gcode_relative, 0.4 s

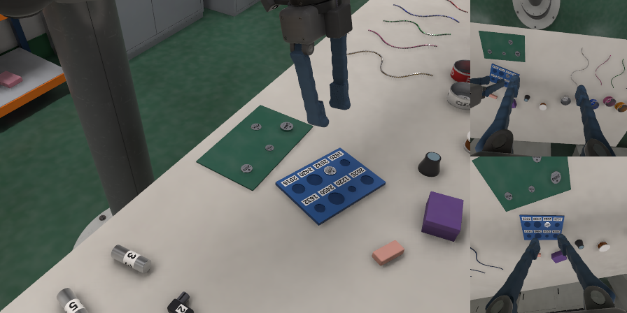R 596 28 125, 28 -1 -96, 6 100 0, 40. L 516 229 253, 0 0 -100, 0 100 0, 124. Camera 843 -460 521, -49 54 -68, 76 65 -3

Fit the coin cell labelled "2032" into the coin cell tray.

T1 G91 G1 X-0.2 Y0.0 Z0.1
